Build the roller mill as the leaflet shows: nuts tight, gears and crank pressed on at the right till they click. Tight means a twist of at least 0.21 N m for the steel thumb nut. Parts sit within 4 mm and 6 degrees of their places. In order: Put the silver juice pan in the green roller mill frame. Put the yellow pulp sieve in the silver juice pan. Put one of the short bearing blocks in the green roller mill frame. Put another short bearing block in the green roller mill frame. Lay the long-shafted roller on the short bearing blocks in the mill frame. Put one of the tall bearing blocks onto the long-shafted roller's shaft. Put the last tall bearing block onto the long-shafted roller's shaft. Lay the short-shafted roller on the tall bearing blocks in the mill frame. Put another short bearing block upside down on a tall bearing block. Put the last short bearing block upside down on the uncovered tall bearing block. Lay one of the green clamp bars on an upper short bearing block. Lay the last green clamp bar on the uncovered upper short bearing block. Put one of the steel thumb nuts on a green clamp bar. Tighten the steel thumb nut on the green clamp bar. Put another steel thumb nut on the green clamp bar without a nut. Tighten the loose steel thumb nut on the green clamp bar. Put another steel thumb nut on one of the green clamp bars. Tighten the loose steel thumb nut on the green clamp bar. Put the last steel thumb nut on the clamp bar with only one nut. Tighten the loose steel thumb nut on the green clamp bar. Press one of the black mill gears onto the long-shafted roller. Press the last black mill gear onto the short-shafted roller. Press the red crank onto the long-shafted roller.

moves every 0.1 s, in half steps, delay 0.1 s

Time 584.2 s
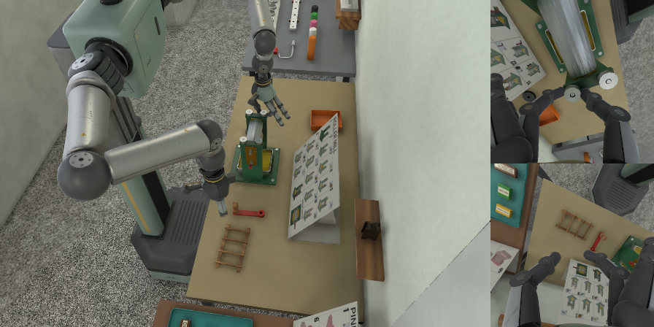C551 R466733401500600500468500595036t500472645i523602629m500526647r477602629e410641361 L503752520501600500432500574021t500521645i523401632m500482646r477402633e494650585

L498500502500606500500t500485495i500506505m500522491r500507505e503480493
L500500502500606500500i500506505r500507505
L500500502500608500500i500507505e502474488
L500500502500606500500i500507504r500505503
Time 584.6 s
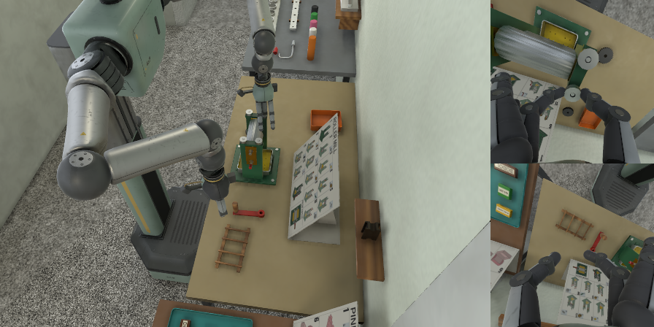C551 R466733401500600500468500595036t500472645i523602629m500526647r477602629e410640361 L503752520500600500507500600020t500520645i523408638m500483646r477410639e495645583

L500500502500606500500
L500500500500606500500i500505503r500504502
L500500500500608500500i500507504r500504502e502474486
L500500500500606498500r500504502
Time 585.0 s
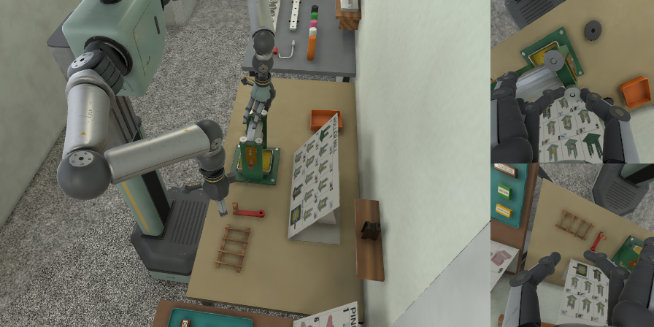C551 R466733401500600500468500595036t500472645i523602629m500526647r477602629e410640361 L503752520500600500577500564020t500520645i523415642m500483646r477415642e495641581

L500500500500606498500i500504502r500505502
L500500498500608500500
L500500498500608500500i500502501r500504502e501492492
L498500498500608500500
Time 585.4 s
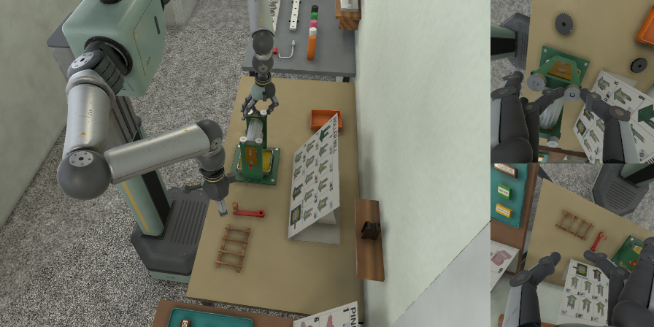C551 R466733401500600500468500595036t500472645i523602629m500526647r477602629e410640361 L503752520500600500599500489020t500520645i523419644m500482646r477420644e495637579

L498500498500606500500
L498500498500608500500
L496500499498606500500e499492494
L496500499498606500500
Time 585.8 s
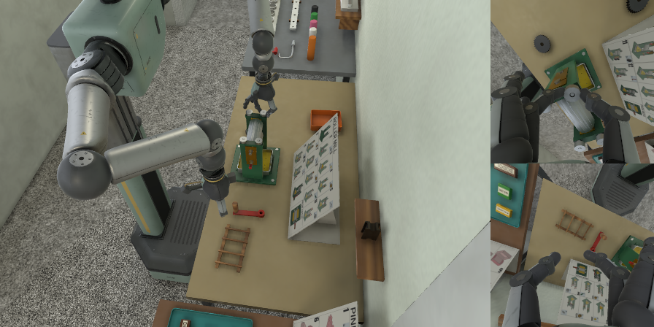C551 R466733401500600500468500595036t500472645i523602629m500526647r477602629e410640361 L503752520500600500561500420020t500520645i523421645m500482646r477421645e495634577

L496500499500606500500e500500500
L494500499500608500500e500504502
L494500501500608500500e501508504
L494500501500606500500e500504502
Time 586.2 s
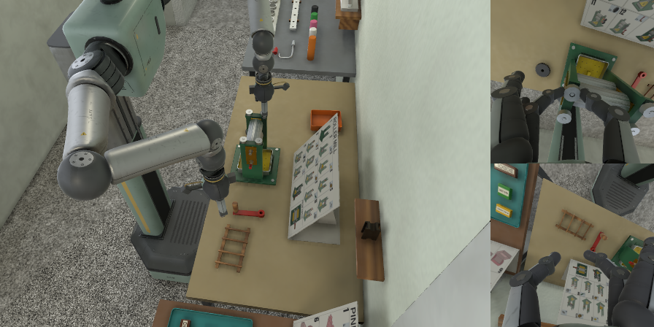C551 R466733401500600500468500595036t500472645i523602629m500526647r477602629e410640361 L504752520501600500484500401020t500520645i523421645m500482647r477421645e495635577

L494500501500606500500
L494500503500606500500e499502504
L494500503500608500500
L494500503500600502500
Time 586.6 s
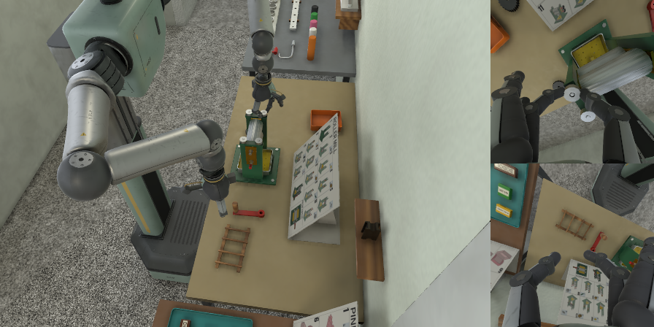C551 R466733401500600500468500595036t500472645i523602629m500526647r477602629e410641361 L503752519501600500418501443020t500520645i523421645m500482647r477421645e495634577

L495500505500560502500
L497500505500522500500
hold
hold
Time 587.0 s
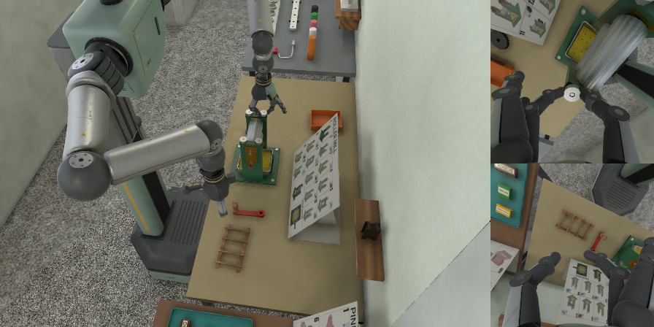C551 R466733401500600500468500595036t500472645i523602629m500526647r477602629e410640361 L503752519501600500405501468020t500520645i523421645m500482647r477421645e495633576

Lt500489496m500517493r500501500
L497500505502496500500t500496499m500506498
Lt500501500m500499500r500499500
L497500505500490500500r500499500
L497500505500454500500t500501500
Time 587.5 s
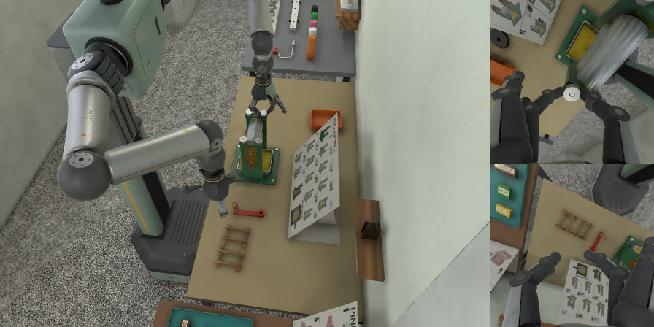C551 R466733401500600500468500595036t500472645i523602629m500526647r477602629e410640361 L503752519501600500406501466023t500521645i523421645m500480647r477421645e495633576

L496502503500418500500t500501500m500500499
L498502500500398500500t500503500m500498500
L498502500498394500500t500504500m500497500
L498502500498394500500t500504500m500497500
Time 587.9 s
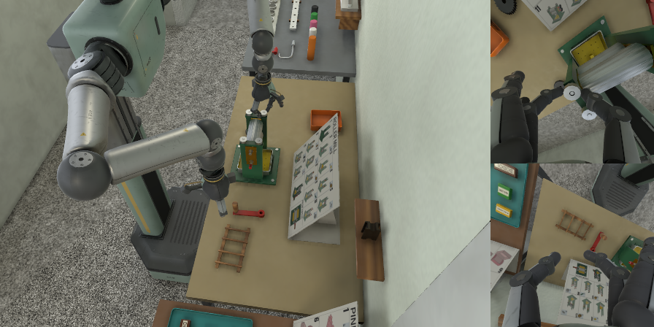C551 R466733401500600500468500595036t500472645i523602629m500526647r477602629e410640361 L503752520500600500443501418027t500523645i523421645m500478647r477421645e495638580

L498502500500392500500t500501500i500493496m500498500r500493497e500520512
L498500500500394500500i500487492r500487492
L498500500500394500500i500483489r500483489
L498502502500392500500i500487491r500486490
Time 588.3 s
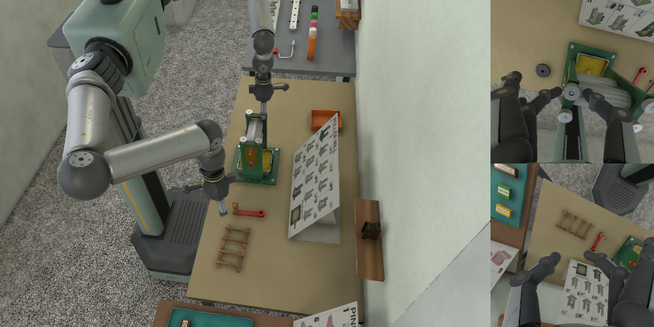C551 R466733401500600500468500595036t500472645i523602629m500526647r477602629e410640361 L503752520500600500520500402032t500525645i523412640m500476647r477413641e495643582

Re502498500 L498502502500394500500i500490492r500489491e499518506
L498502500500394500500i500493494r500493494
L498502500500396500500i500495496
L496502501500394500500
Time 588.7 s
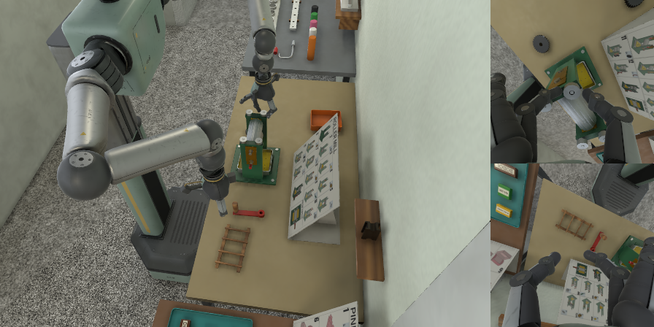C551 R466733401500600500468500595036t500472645i523602629m500526647r477602629e410640361 L503752520500600500584500446032t500525645i523400631m500476647r477399631e494648584

L498500500500392500500e499516504
L498502500500394500500
L498500500500394500500
L498500502500394500500e500502500
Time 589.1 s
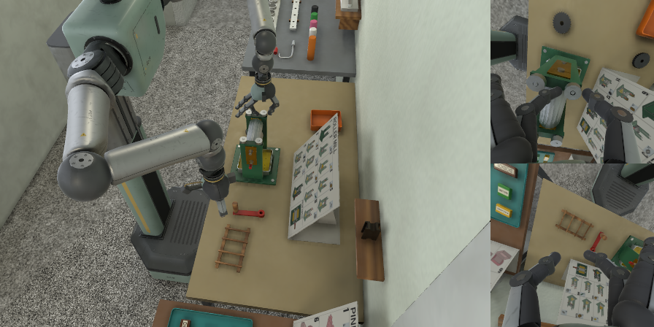C551 R466733401500600500468500595036t500472645i523602629m500526647r477602629e410641361 L503752520500600500597500524031t500525645i523398629m500476647r477398630e494652586

Re502494502 L498502502500394500500e501494494
L498502500500394500500
L498502500500394500500e500500500
L498502502500394500500e502488498
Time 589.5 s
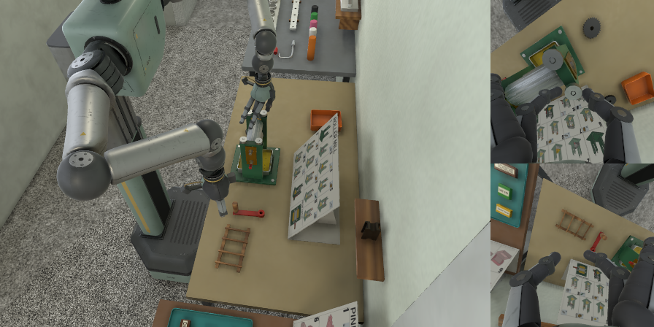C551 R466733401500600500468500595036t500472645i523602629m500526647r477602629e410640361 L503752520500600500549500587031t500525645i523398629m500476647r477398630e494652585

L498500500498394500500
L496500501498394500500e500500500
L498500502500394500500e501494496
L498500500500394500500
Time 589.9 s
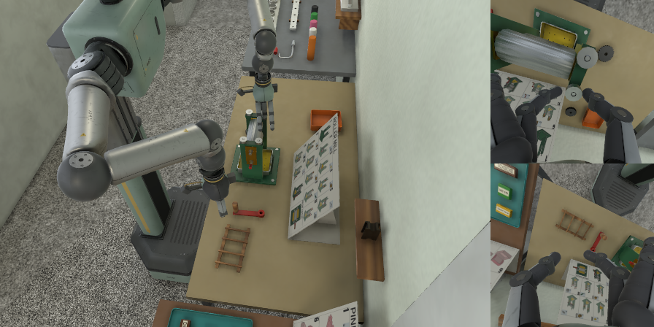C551 R466733401500600500468500595036t500472645i523602629m500526647r477602629e410640361 L503752520501600500472500596032t500525645i523398629m500476647r477398630e494651585

L496502501500394500500e498512502
L498502502500394500500e501494496
L500502502500402500500
L498502500500438500500e500502500
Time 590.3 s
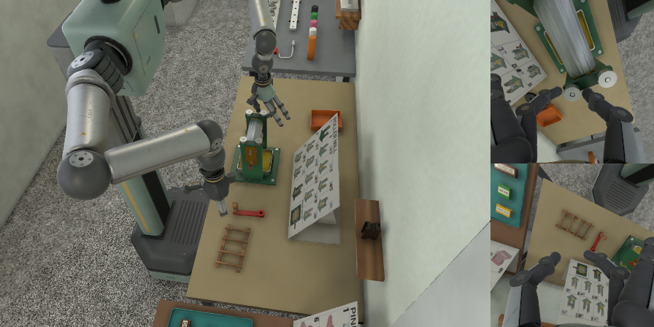C551 R466733401500600500468500595036t500472645i523602629m500526647r477602629e410640361 L503752520501600501412500547032t500525645i523398629m500476647r477398630e494652585

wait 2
L498502502500500500500
Lt500498500m500502500
Lt500494500m500506500
L498500502498502500500
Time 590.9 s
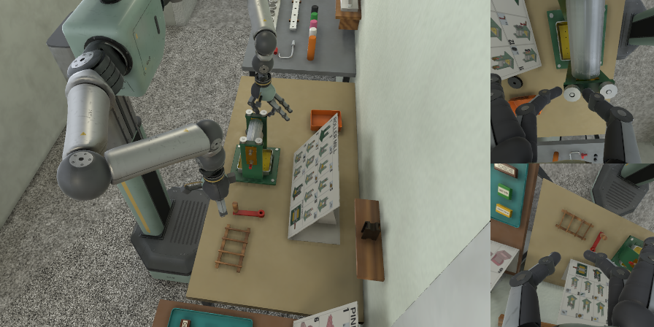C551 R466733401500600500468500595036t500472645i523602629m500526647r477602629e410640361 L503752520500600501405500530030t500524645i523398629m500477647r477398630e494652585

L498500500498504500500t500495500m500505500
L498500500500510498500t500496499i500501501m500506498r500500501
L498502500500544498500t500490496i500505504m500515494r500504504
L498502502500582500500t500485494i500506505m500522490r500506505e503482493
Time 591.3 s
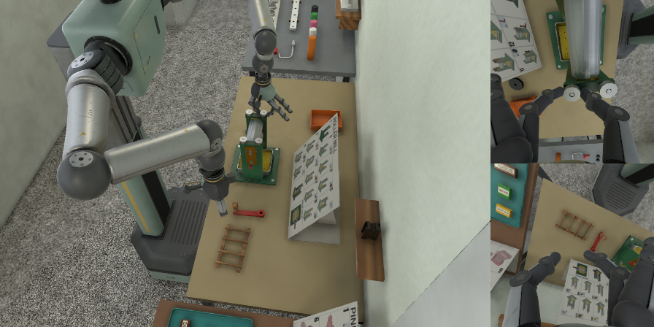C551 R466733401500600500468500595036t500472645i523602629m500526647r477602629e410640361 L503752520501600500407501537023t500521645i523398630m500481647r477397629e494652586

L498500502500600500500i500506505r500508506
L498500502500604500500t500485494i500506505m500522491r500507505
L500500502500606500500i500507505r500507505e502476490
L500500500500608500500i500507504r500507504
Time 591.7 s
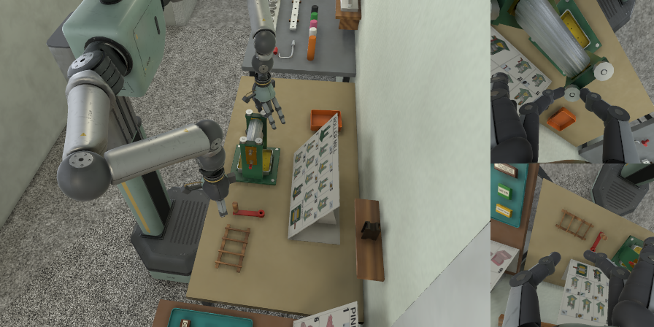C551 R466733401500600500468500595036t500472645i523602629m500526647r477602629e410640361 L503752520500600500458500591020t500520645i523406636m500482646r477406636e494647584

L500500500500606498500i500507504r500507504
L500500500500606498500i500507504r500507504
L500498500500606500500i500507504r500507504e502472488
L500500500500608500500i500507504r500507504
